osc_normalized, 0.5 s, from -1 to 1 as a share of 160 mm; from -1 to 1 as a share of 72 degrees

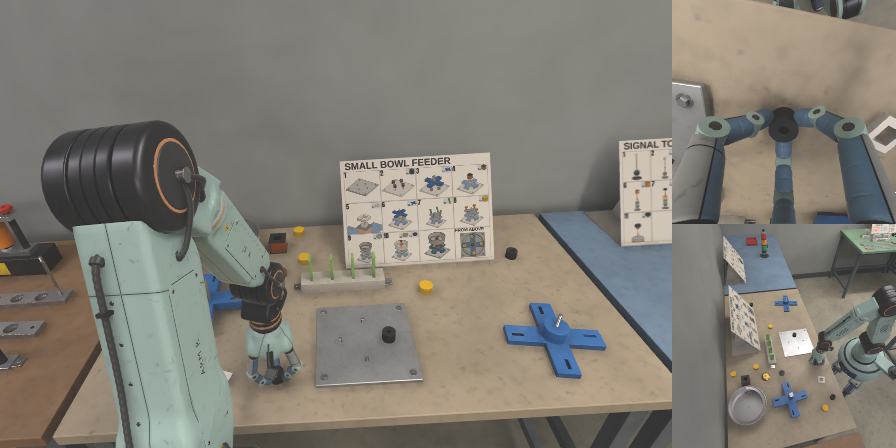R 236 -152 21, 1 0 -100, 71 71 1, 24, tips 0 -20 146, 17 10 146, -18 10 146. Base. Camera -303 -66 718, 77 -34 -54, -44 -90 -5

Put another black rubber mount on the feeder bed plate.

[0.002, -0.014, 0.112, 0.000, 0.000, 0.000, 0.88, 0.000, 0.011, -0.007, -0.012, -0.006, -0.009, 0.014, -0.007, -0.009, 0.000, 0.000, 0.000]
